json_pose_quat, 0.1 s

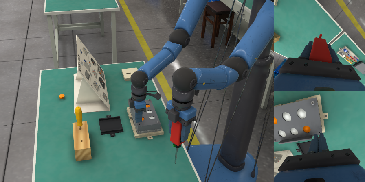R 590 -40 99, 0 0 -100, 34 94 0, 8. L 660 337 322, 0 0 -100, -17 99 0, 46. Base. Camera 1250 1009 1089, -44 -71 -56, -85 52 1
{"right": {"position": [0.590, -0.040, 0.099], "rotation": [0.000, 0.171, 0.985, -0.001], "gripper": 0.008}, "left": {"position": [0.660, 0.337, 0.322], "rotation": [0.001, -0.087, 0.996, -0.001], "gripper": 0.046}, "base": [0.000, 0.000, 0.000]}

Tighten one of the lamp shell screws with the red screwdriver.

{"right": {"position": [0.585, -0.037, 0.094], "rotation": [0.001, 0.167, 0.986, 0.003], "gripper": 0.000}, "left": {"position": [0.659, 0.336, 0.323], "gripper": 0.036}}
